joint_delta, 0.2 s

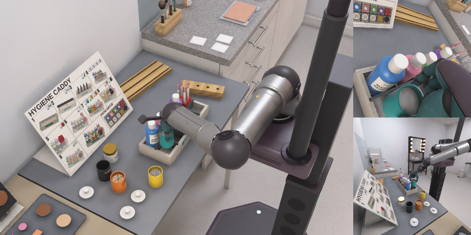R joints -88 84 -65 120 76 32 35, 423 95 134, 0 0 -100, 61 -79 0, 31, tips 15 15 124, 15 78 125, 7 45 63, -10 42 56, -22 42 51. Torso joints 818. Base. Camera -170 1067 1357, 35 -61 -71, -87 -49 0

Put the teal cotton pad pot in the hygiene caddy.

R500502503499502498502484t500513498i501487498m500500500r500500500l500500500 B500500500
